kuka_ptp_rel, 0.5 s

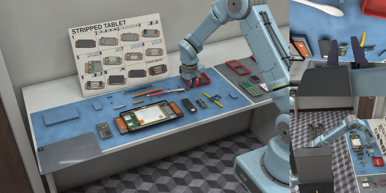R joints 90 46 11 100 -24 44 -11, 128 -518 51, -1 4 -100, -95 -31 0, 26. Torso joints 518. Base. Camera 740 480 877, -30 -74 -60, -92 39 -2

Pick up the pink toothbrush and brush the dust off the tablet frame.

PTP_REL {A1 2.47, A2 2.92, A3 6.53, A4 -5.02, A5 -11.01, A6 5.03, A7 -29.73}
